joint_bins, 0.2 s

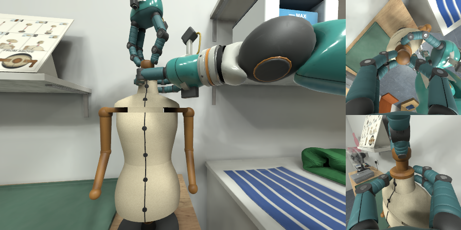R joints 72 41 -54 116 23 -27 144, 477 127 1187, 47 88 -2, 88 -47 1, 40, tips 0 -29 145, 12 27 146, -12 29 146. L joints 125 52 -83 74 -62 104 -63, 477 131 1247, 5 0 -100, -41 -91 -2, 26, tips 0 23 145, 12 -20 147, -12 -20 147. Torso joints 489. Base. Head 10 2. Camera 198 16 1117, 98 18 -3, 18 -98 0

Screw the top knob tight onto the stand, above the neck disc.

128 128 128 128 128 128 128 51 128 128 128 128 128 128 128 128 128 128 128 128 128 128 128 128 68 128 132 128 128 124 128 128 123 127 128 128 128 128 128 128
